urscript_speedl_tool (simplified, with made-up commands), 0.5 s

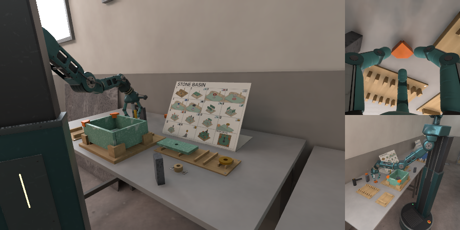R -265 323 1208, 0 100 -1, -69 -1 -72, 47, tips 0 -32 152, 28 16 152, -28 16 153. Base. Camera 383, -2 26 96, 100 7 0

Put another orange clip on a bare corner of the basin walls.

speedl(in_tool([0.000, -0.003, 0.018, 0.00, 0.00, 0.00]), a=5)
rq_move(173)
set_thumb([0.000, 0.000, 0.000])
set_index([0.000, 0.000, 0.000])
set_middle([0.000, 0.000, 0.000])
set_base([0.000, 0.000, 0.000])
